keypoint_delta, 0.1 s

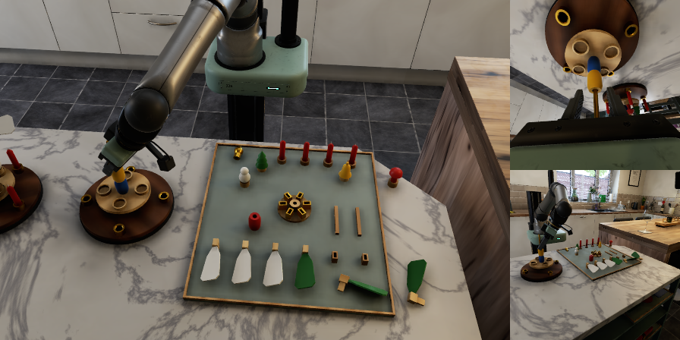R -297 688 686, -48 84 25, -45 0 -89, 41. Base. Camera 1699, 0 72 70, 100 0 0

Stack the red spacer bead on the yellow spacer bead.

R520490494514506499509506502 B500500500
